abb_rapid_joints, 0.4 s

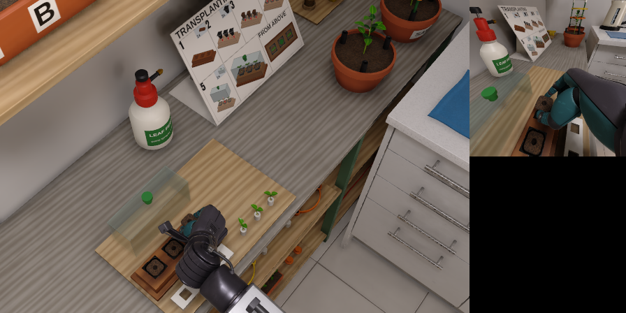R joints 8 98 150 -40 -67 106, 785 -208 111, 59 -6 -81, -11 -99 0, 14, tips 15 22 122, 15 67 123, 7 34 78, -8 30 71, -18 31 63. Torso joints 475. Base. Camera 392 208 1240, 30 -46 -84, -83 -55 0
MoveAbsJ [7.8,98.1,149.5,-39.8,-66.9,106.4], vmax, fine, tool0;
g_MoveTo 13.7;
Set_thumb [15.0,21.8,122.1];
Set_index [15.5,66.9,122.8];
Set_middle [6.8,34.1,78.3];
Set_ring [-7.9,29.7,70.7];
Set_little [-17.6,31.2,63.2];
Set_torso [475.5];
Set_base [0.0,0.0,0.0];

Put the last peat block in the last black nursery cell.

MoveAbsJ [7.7,95.3,148.5,-41.0,-65.2,109.0], vmax, fine, tool0;
g_MoveTo 0.5;
Set_thumb [15.9,27.9,120.4];
Set_index [16.0,62.2,122.0];
Set_middle [6.7,34.0,78.0];
Set_ring [-8.0,29.6,69.6];
Set_little [-17.1,31.3,63.6];
Set_base [-0.1,0.2,0.0];
